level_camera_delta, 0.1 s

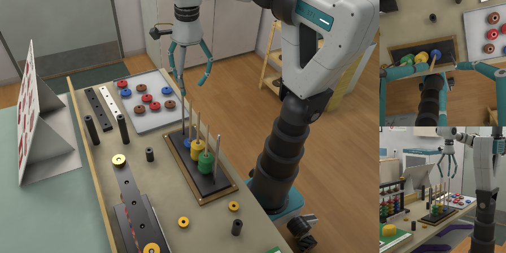R -7 501 664, 0 100 1, 27 -1 96, 62, tips 0 -37 199, 33 19 200, -32 19 199. Base. Camera 765, 0 71 70, 100 0 0

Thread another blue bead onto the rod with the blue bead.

R479498571500520500500t500500500i500500500m500500500 B500500500
